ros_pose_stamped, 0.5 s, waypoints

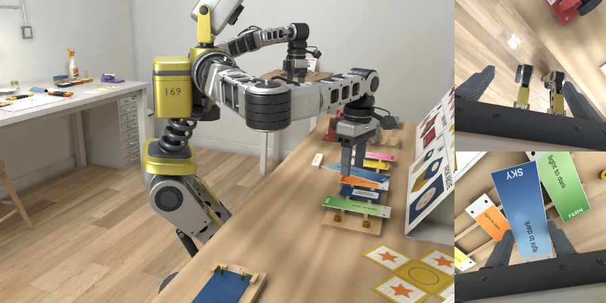R 353 -382 80, 1 0 -100, -81 -59 0, 55. L 375 150 167, 0 0 -100, 0 -100 0, 110. Base. Camera -98 -1232 435, 15 93 -33, 99 -16 1
right_pose: {position: {x: 0.3529, y: -0.3820, z: 0.0804}, orientation: {x: -0.892, y: 0.452, z: -0.003, w: 0.001}}
right_gripper: {position: 0.0553}
left_pose: {position: {x: 0.3752, y: 0.1496, z: 0.1673}, orientation: {x: 1.000, y: 0.001, z: 0.000, w: 0.001}}
left_gripper: {position: 0.1100}
base: {forward: 0.0000, left: 0.0000, turn_left: 0.000}

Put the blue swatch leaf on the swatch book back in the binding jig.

right_pose: {position: {x: 0.2238, y: -0.5309, z: 0.0820}, orientation: {x: -0.748, y: 0.664, z: 0.000, w: -0.001}}
right_gripper: {position: 0.0494}
left_pose: {position: {x: 0.3752, y: 0.1496, z: 0.1674}, orientation: {x: 1.000, y: 0.001, z: 0.000, w: 0.000}}
